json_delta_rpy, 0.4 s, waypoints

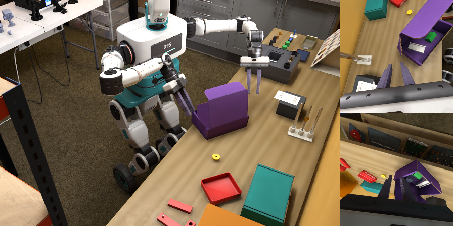R 416 -104 118, 63 8 -77, -29 95 -14, 30. L 530 216 141, 37 -30 -88, -84 -51 -18, 30. Base. Camera 1157 -957 1064, -54 53 -65, 68 73 2

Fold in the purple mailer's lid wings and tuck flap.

{"right": {"position": {"x": 12.4, "y": 1.2, "z": -5.0}, "rotation": {"roll": -3.3, "pitch": -1.9, "yaw": 2.4}}, "left": {"position": {"x": -9.2, "y": -18.7, "z": -4.2}, "rotation": {"roll": 2.1, "pitch": -2.0, "yaw": -1.1}}}
